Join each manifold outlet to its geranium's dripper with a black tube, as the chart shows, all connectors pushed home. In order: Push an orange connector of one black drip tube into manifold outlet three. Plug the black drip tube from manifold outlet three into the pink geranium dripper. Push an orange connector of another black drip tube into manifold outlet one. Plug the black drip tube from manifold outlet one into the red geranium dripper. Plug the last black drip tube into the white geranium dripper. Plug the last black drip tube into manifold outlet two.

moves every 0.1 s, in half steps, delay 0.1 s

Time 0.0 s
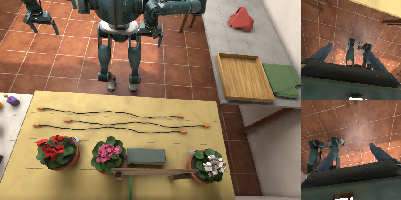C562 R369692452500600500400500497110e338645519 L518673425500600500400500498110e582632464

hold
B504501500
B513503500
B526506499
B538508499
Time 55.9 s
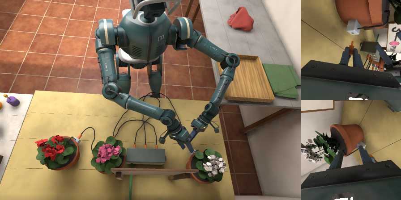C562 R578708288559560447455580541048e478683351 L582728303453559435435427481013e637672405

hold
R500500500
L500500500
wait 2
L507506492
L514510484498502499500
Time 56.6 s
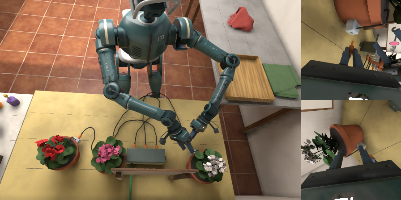C562 R578708288559560446455580540048e478683352 L582728303453559434435427481013e637672405

L512508483
R503502499 L506504487
R505514497 L504500489
R510524495 L503500491
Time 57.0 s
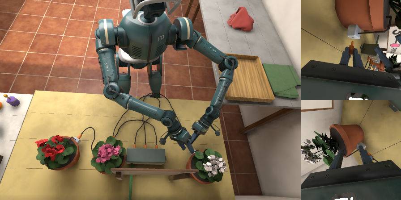C562 R578708288559560446455580540048e478683352 L584730300452559434434427482013e636675404

R513524492500498500500 L503500491
R515516488 L501500490
R517508487 L504500489
R518504485 L504502487
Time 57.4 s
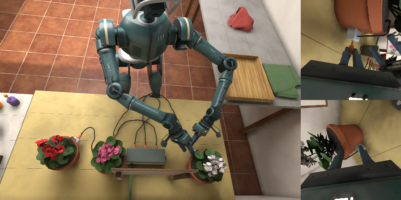C562 R581713286560560447455580540048e484684354 L585730298453559434434427482013e635676402

R512508489
R504516493
R501520496
R501526498
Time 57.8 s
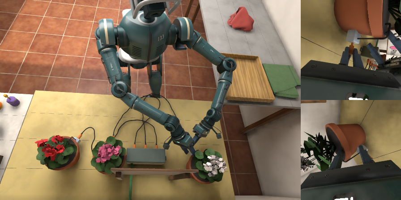C562 R583714284560560447455580540049e487684355 L586730297452559435434427482013e634677402

R501526498
hold
hold
R500526500 L501500490
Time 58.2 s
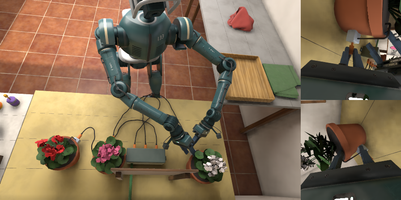C562 R583714284561557446457582538050e487685355 L585730297453559435434427482013e634677402

R499526504 L503500484
R498526506 L505500480
R497524508 L505498480
L506498477
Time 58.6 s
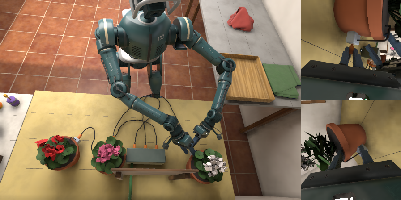C562 R583714284561557445457582538051e486685354 L586730296452559435434427482013e634678401

R499524508 L508498475
L506498481
hold
hold
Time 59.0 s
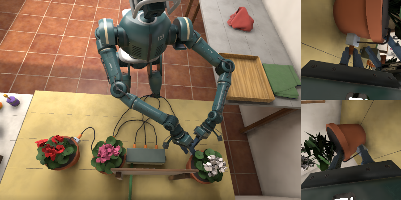C562 R583714285561557445457582538051e486685354 L586730294452560436434427481013e632679400

R499524504 L504498487
L503498492
R499524502 L501498498
R500526500 L499498502e505488504
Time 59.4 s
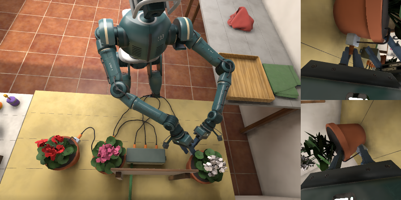C562 R583714285561557445457582538051e486685354 L586730294452560436434427481014e633678400

hold
R498526499
hold
L499498504
hold
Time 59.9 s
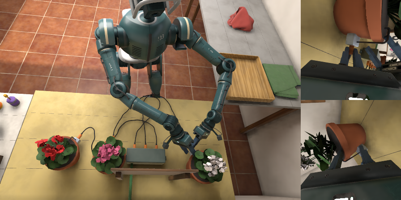C562 R583714285561557446457582538050e486685354 L586730294453559434434427481014e633677400

hold
L499500504499502502517
hold
L502502501500500500500
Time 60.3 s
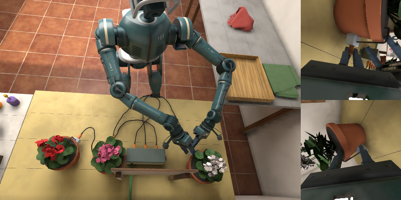C562 R583714285561557446457582538050e486685354 L586729295453559434434427482019e633677400

hold
R500524500 L502502501
R499512502 L508494509
R497500503 L516484520
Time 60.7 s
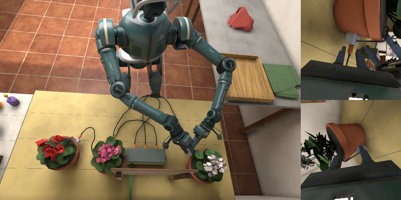C562 R583714285561557446457582538050e486685354 L586729295453558434434427482031e634677401

R485492514e479504493 L526468536
R471480528 L529454552
R463460540 L525442563
R466448552 L518434572
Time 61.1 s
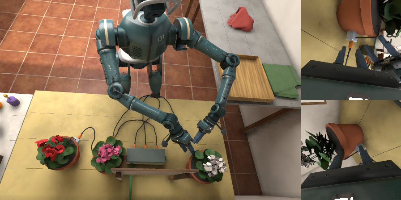C562 R579711289560560447455580540048e478685352 L592721304453558434434427482031e642670413

R477450575 L514430577
R487460595e475498494 L514430577e527466577
R493468601e477506499 L512434572
R496472594e484504499 L508442564
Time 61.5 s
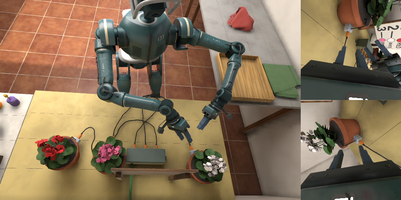C562 R574702303559560447455580540048e470685350 L595708318453558434434427482031e647665425

R497482571 L505458546
R499488546 L505472529
R499496523 L502488513
L501496504
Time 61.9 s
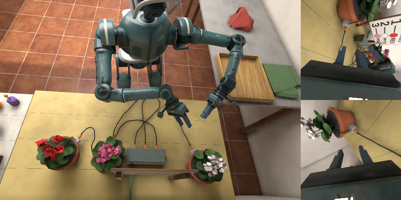C562 R573698319560560447455580540048e468685350 L596698329453559434434427482031e649663436

hold
R502500501 L500500500
hold
hold
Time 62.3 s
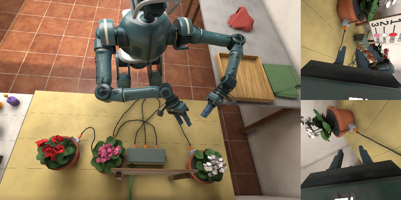C562 R573697320560560447455580540048e468685350 L596697330453559434434427482031e649663437

hold
hold
hold
hold
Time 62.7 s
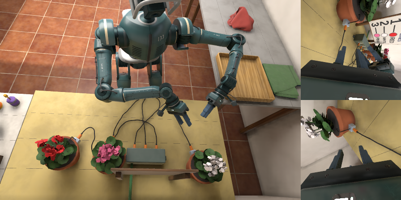C562 R573697320559560447455580540048e468685350 L596697330453559434434427482031e649663437

hold
hold
hold
hold
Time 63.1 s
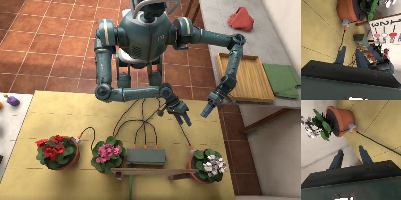C562 R573697320560560447455580540048e468685350 L596698330453559434434427482031e649663437

done
